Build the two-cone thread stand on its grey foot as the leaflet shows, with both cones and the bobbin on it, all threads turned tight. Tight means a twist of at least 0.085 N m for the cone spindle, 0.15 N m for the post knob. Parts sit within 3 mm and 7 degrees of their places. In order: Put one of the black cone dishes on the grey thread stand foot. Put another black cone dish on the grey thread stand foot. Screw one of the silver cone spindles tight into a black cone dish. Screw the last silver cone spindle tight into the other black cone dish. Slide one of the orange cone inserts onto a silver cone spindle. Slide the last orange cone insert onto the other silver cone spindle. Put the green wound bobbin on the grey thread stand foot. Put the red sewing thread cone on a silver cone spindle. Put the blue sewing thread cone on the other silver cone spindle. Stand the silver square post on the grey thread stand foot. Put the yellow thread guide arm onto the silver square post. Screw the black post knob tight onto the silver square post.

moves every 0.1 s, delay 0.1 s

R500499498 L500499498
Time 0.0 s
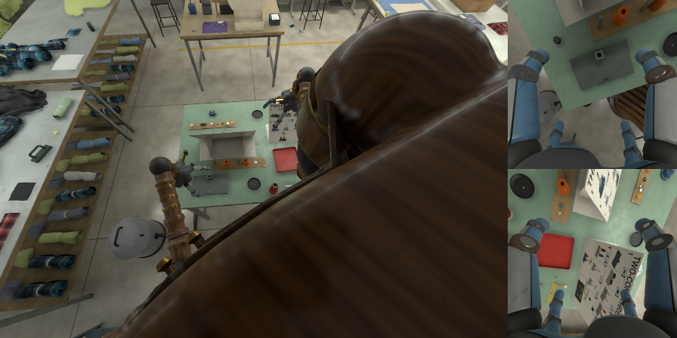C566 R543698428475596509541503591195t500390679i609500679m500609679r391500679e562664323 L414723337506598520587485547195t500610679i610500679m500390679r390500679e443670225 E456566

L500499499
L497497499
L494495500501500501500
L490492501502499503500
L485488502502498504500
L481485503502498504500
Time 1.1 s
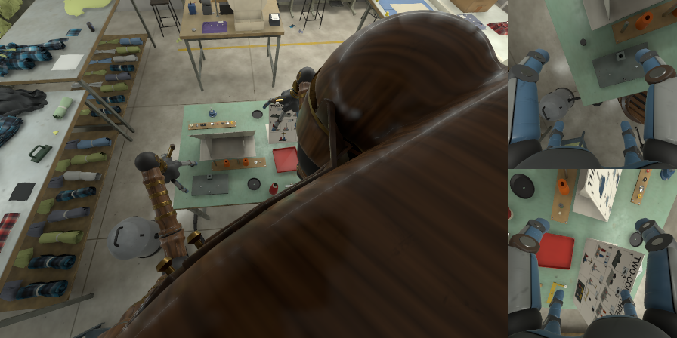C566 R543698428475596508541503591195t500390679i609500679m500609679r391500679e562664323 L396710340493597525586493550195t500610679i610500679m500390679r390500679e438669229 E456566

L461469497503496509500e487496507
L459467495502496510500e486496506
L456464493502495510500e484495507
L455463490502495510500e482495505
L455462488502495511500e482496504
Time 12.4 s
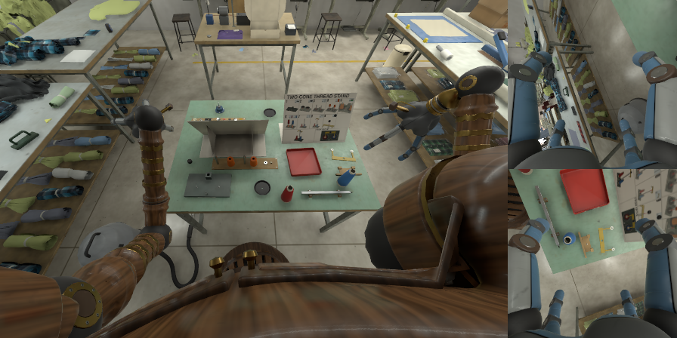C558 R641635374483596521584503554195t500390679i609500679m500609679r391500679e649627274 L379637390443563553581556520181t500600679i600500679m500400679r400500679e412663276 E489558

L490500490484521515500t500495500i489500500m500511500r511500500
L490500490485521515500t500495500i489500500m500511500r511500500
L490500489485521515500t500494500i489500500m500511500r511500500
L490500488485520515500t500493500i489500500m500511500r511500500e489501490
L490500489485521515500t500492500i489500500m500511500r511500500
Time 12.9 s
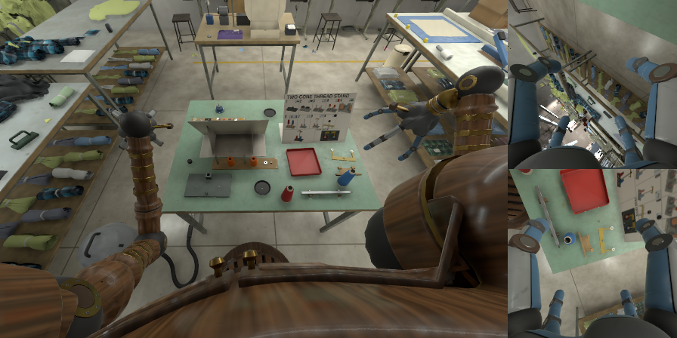C558 R641635374483596521584503554195t500390679i609500679m500609679r391500679e649627274 L375637386447563556562575474157t500591679i585500679m500414679r415500679e409664270 E489558

L490500489486521515500t500491500i488500500m500512500r512500500
L490501489486521515500t500491500i488500500m500512500r512500500
L490500489486521516500t500491500i495500500m500510500r505500500
L490500490486521516500t500491500i495500500m500505500r505500500
L490501489486521516500t500491500i496500500m500503500r504500500
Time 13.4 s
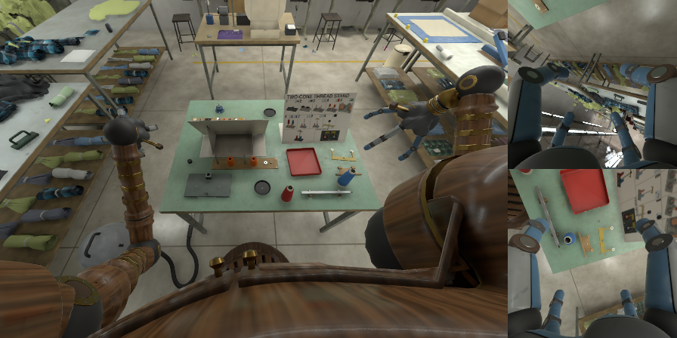C558 R641635374483596521584503554195t500390679i609500679m500609679r391500679e649627274 L369637380451564560513573433125t500577679i569500679m500432679r431500679e404665263 E489558

L490501489487521517500t500496500
L490500489487521517500t500494499i489500498m500512498r511500498e491499487
L491500489487521516500t500498500i499500500m500501500r501500500e489498488
L490501489487521517500t500496499i495500499m500505499r505500499e491499488
L490501490488521517500t500498500i505500501m500495501r496500501e492500488
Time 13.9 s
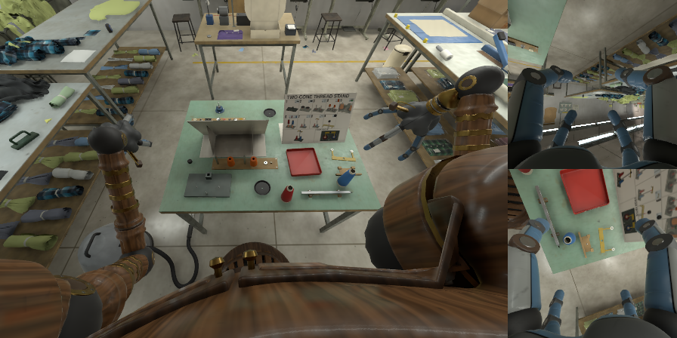C558 R641635374483596521584503554195t500390679i609500679m500609679r391500679e649627274 L365638375455564562466552422109t500568679i561500678m500440678r439500678e401665257 E489558

L491500490488521517500e491499489
L491500490489520517500e491499489
L492501491490518515500m500498500r498500500
L493501492492515512500
L495500494495510508500
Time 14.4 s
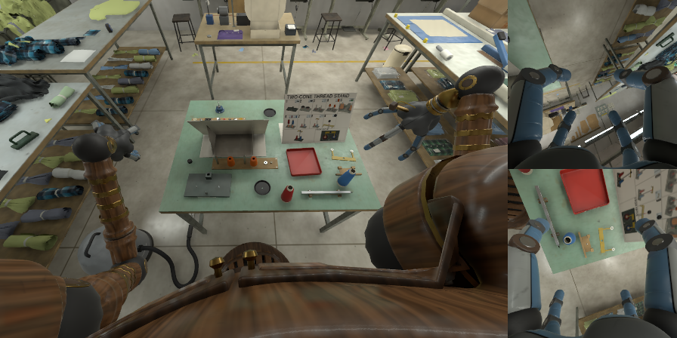C558 R641635374483596521584503554195t500390679i609500679m500609679r391500679e649627275 L360638370459564565423514438112t500566679i566500679m500435679r435500679e397665249 E489558

L497500496497505504500
L499500498498502502500
L499500499
hold
hold
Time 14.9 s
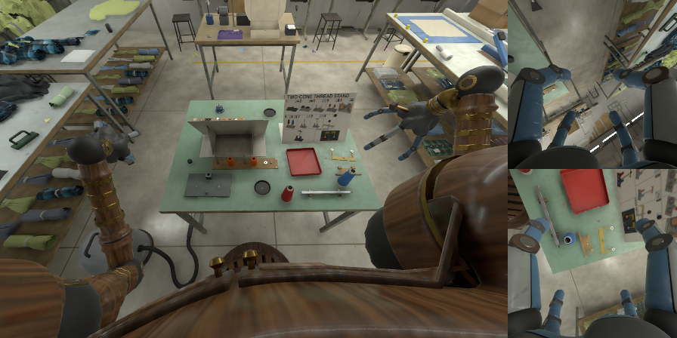C558 R641635374483596521584503554195t500390679i609500679m500609679r391500679e649627275 L360638369460564565418506443112t500566679i566500679m500434679r434500679e396665248 E489558

hold
hold
hold
L500500499
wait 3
B500499499
B499495499
B498489498
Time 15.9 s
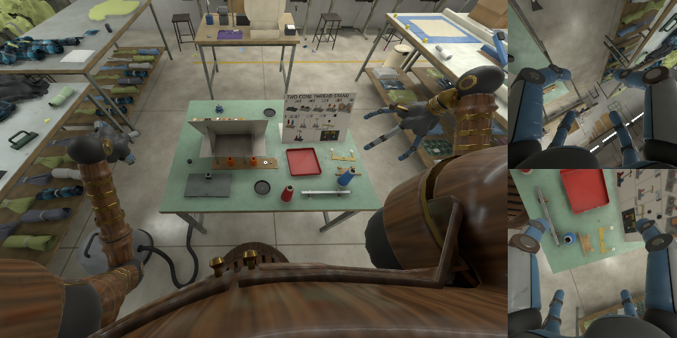C558 R641635374484596521584503554195t500390679i609500679m500609679r391500679e650627275 L360639369460565565418506443112t500566679i566500679m500434679r434500679e397665248 E489558

B498483497
L502498499 B497478496
B496473495
B496468494
B495463494
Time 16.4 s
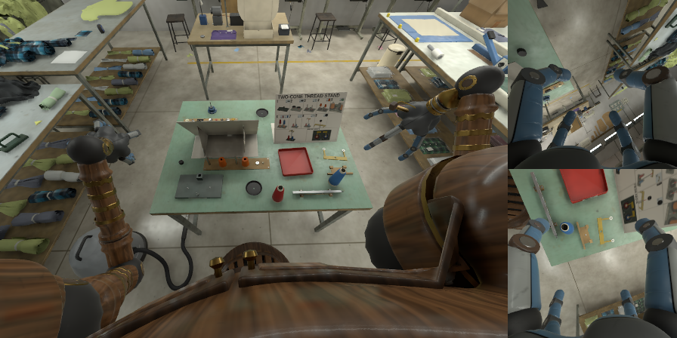C558 R641635374484596521584503554195t500390679i609500679m500609679r391500679e650627275 L360639370460565565418506443112t500566679i566500679m500434679r434500679e396665248 E489558

B494458493
B494454492
B493451491
B492448491
B492444490
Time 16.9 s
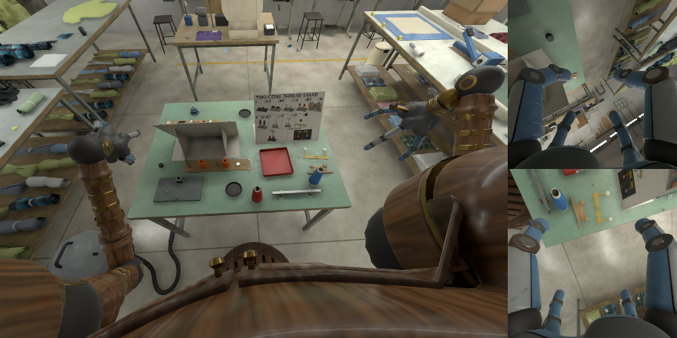C558 R641635374484596521584503554195t500390679i609500679m500609679r391500679e647627275 L360639369460565565418506443112t500566679i566500679m500434679r434500679e393665248 E489558

B492441489
B491440489
B491439489
B491437489
B491436489
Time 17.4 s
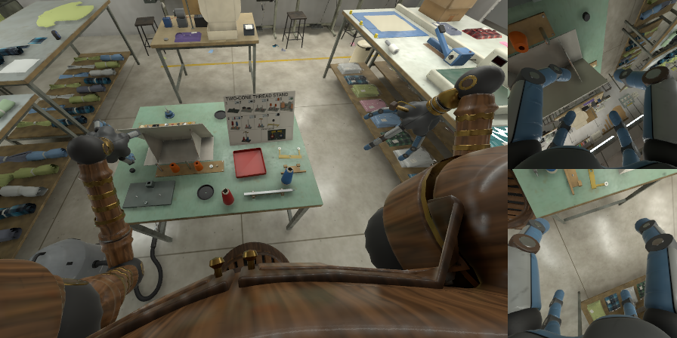C558 R641635374484596521584503554195t500390679i609500679m500609679r391500679e650627275 L360639369460565565418506443112t500566679i566500679m500434679r434500679e396665248 E489558

B491437489
B491437489
B491438489
B491439489
B491441489
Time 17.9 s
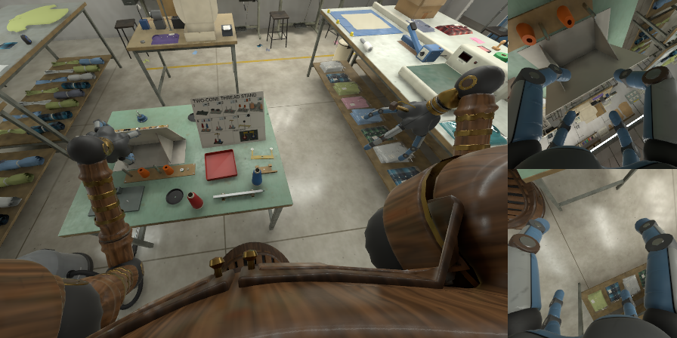C558 R641635374483596521584503554195t500390679i609500679m500609679r391500679e649627274 L360638369460564565418506443112t500566679i566500679m500434679r434500679e396665248 E489558

B492444490
B493447490
B493450491
B493454492
B494458493
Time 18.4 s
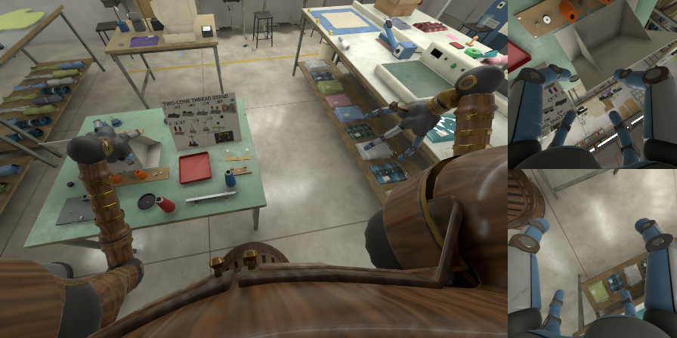C558 R640635374483596520584503554195t500390679i609500679m500609679r391500679e649627274 L359639369460565565418506443112t500566679i566500679m500434679r434500679e395665248 E489558

B495462493
B495466494
B496471495
B497477496
B498483497
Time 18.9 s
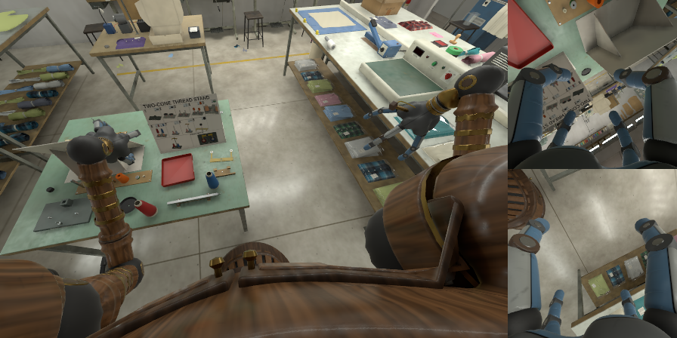C558 R640635374483596521584503554195t500390679i609500679m500609679r391500679e647627275 L359638370460564565418506443112t500566679i566500679m500434679r434500679e394665248 E489558

B498488498
B499493499
B500497501
B500496505
B500492512
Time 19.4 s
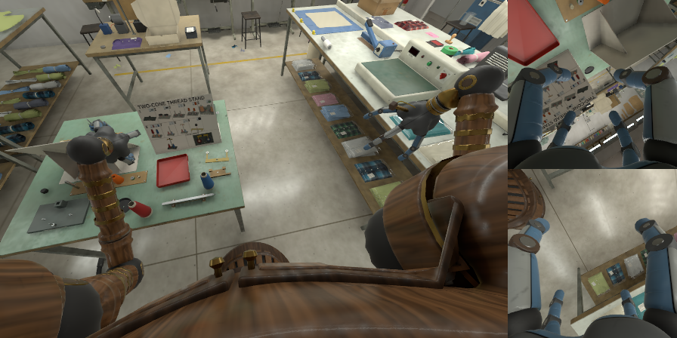C558 R640635374483596521584503554195t500390679i609500679m500609679r391500679e649627275 L359639370460565565418506443112t500566679i566500679m500434679r434500679e395665248 E489558

B500487519
B500482525
B501477532
B501473538
B501469544
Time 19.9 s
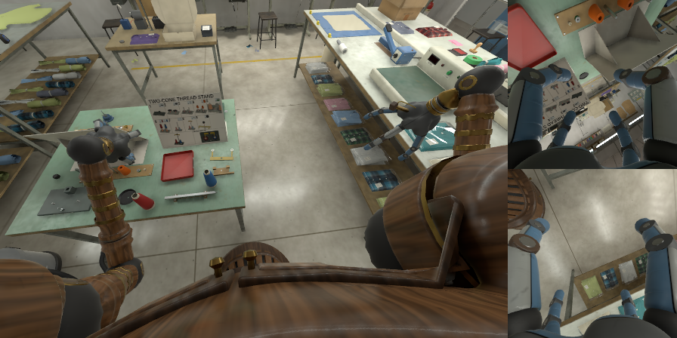C558 R641635374483596521584503554195t500390679i609500679m500609679r391500679e649627272 L360638370460564565418506443112t500566679i566500679m500434679r434500679e395665250 E489558

B502465549
B502462555
B502459560
B503455564
B503452568
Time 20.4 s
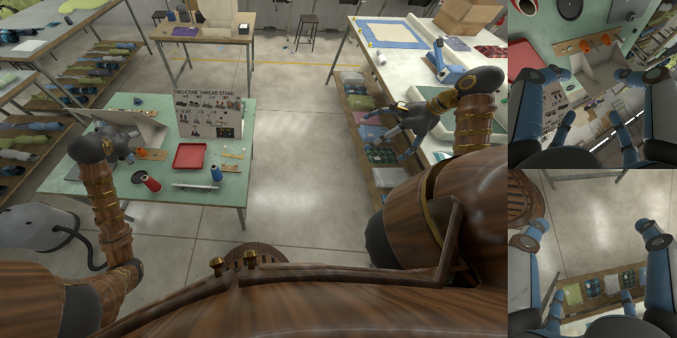C558 R641635375484596521584503554195t500390679i609500679m500609679r391500679e650627275 L360639370460564565418506443112t500566679i566500679m500434679r434500679e396665249 E489558

B503450572
B504448575
B504446577
B504444579
B504443581
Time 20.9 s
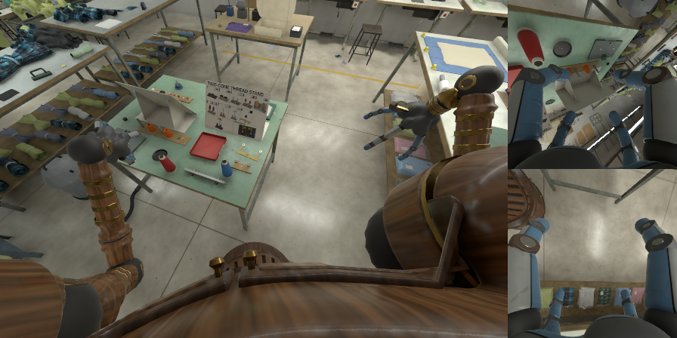C558 R641635375483596520584503554195t500390679i609500679m500609679r391500679e648627270 L360639370460565565418506443112t500566679i566500679m500434679r434500679e393665251 E489558

B504443582
B504443582
B505443582
B505443581
B504444579
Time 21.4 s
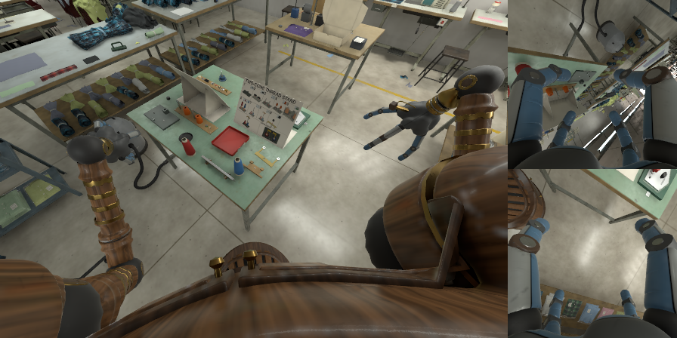C558 R641635375483596520584503554195t500390679i609500679m500609679r391500679e648627270 L360638370460564565418506443112t500566679i566500679m500434679r434500679e393665252 E489558

B504446578
B504448576
B503449572
B503452569
B503455565
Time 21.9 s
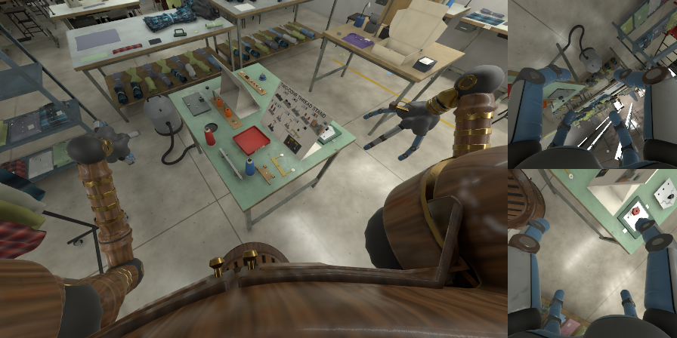C558 R641635374483596520584503554195t500390679i609500679m500609679r391500679e649627275 L359638370460564565418506443112t500566679i566500679m500434679r434500679e395665249 E489558

B502457561
B502460556
B502465551
B501469545
B501472540
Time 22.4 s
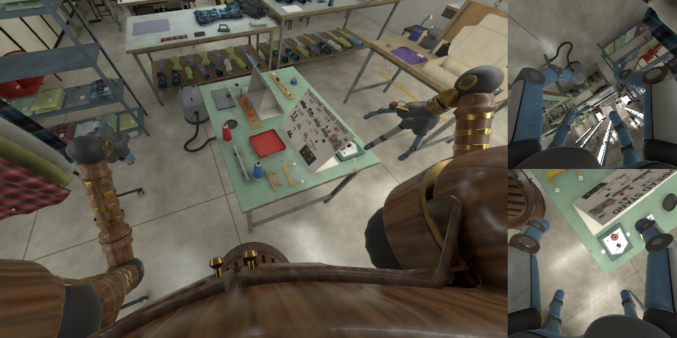C558 R640635374483597520584503554195t500390679i609500679m500609679r391500679e649627275 L359638369460564565418506443112t500566679i566500679m500434679r434500679e395665248 E489558

B501476534
B500481527
B500486520
B500490514
B500495507
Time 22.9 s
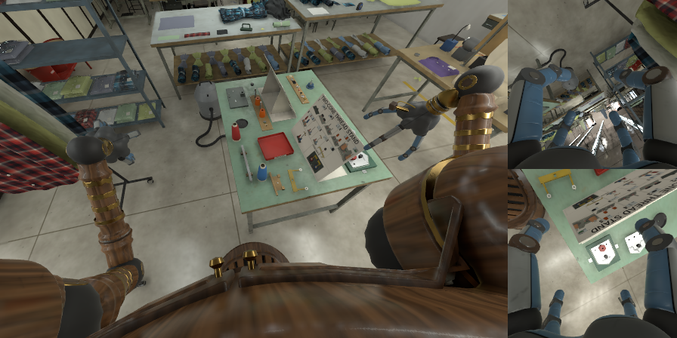C558 R640635374483596520584503554195t500390679i609500679m500609679r391500679e649627275 L359638369460564565418506443112t500566679i566500679m500434679r434500679e395665248 E489558

B499497504
B498494506
B495488511
B492480517
B489473523
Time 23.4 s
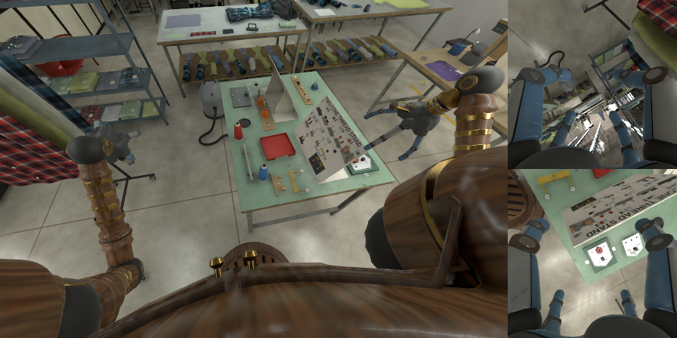C558 R641634374484597521584502554195t500390679i609500679m500609679r391500679e651627274 L360639369460565565418507443112t500566679i566500679m500434679r434500679e397665248 E489558

B487467528
B486462533
B484457538
B482452543
B481447546
